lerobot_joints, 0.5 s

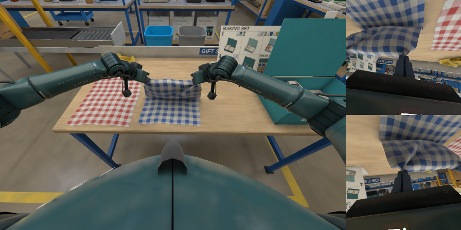R joints 65 37 -71 94 -135 56 37, 618 -108 169, 66 29 -69, -40 92 1, 3. L joints 74 40 -83 90 -123 46 32, 628 126 166, 62 -34 -71, 46 89 -2, 2. Torso joints 424. Base. Head 0 52. Camera 105 0 545, 62 0 -78, 0 -100 0
{"right_j1.pos": 65.0, "right_j2.pos": 36.6, "right_j3.pos": -70.9, "right_j4.pos": 94.4, "right_j5.pos": -135.1, "right_j6.pos": 55.6, "right_j7.pos": 37.3, "right_grip.pos": 3, "left_j1.pos": 74.4, "left_j2.pos": 40.0, "left_j3.pos": -83.1, "left_j4.pos": 90.4, "left_j5.pos": -122.7, "left_j6.pos": 46.1, "left_j7.pos": 31.9, "left_grip.pos": 2, "t1.pos": 424.0, "forward.pos": 0.0, "left.pos": 0.0, "turn_left.pos": 0.0, "pan.pos": -0.1, "tilt.pos": 51.5}

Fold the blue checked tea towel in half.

{"right_j1.pos": 48.6, "right_j2.pos": 42.8, "right_j3.pos": -66.8, "right_j4.pos": 105.4, "right_j5.pos": -160.2, "right_j6.pos": 41.8, "right_j7.pos": 48.6, "right_grip.pos": 5, "left_j1.pos": 58.7, "left_j2.pos": 48.2, "left_j3.pos": -77.6, "left_j4.pos": 101.5, "left_j5.pos": -149.2, "left_j6.pos": 31.3, "left_j7.pos": 45.1, "left_grip.pos": 0, "t1.pos": 424.0, "forward.pos": 0.0, "left.pos": 0.0, "turn_left.pos": 0.0, "pan.pos": -0.2, "tilt.pos": 51.5}
